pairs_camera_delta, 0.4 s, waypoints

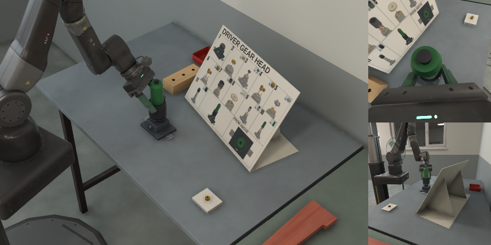R -89 -64 1751, 58 74 34, -40 62 -68, 58. Base. Camera 2022, 0 -74 -67

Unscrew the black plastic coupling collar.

position x=+0 y=+0 z=+0 rotation rx=-0.1 ry=-4.9 rz=-4.3 grip=-10 | base forward=+0 left=+0 turn_left=+0.0
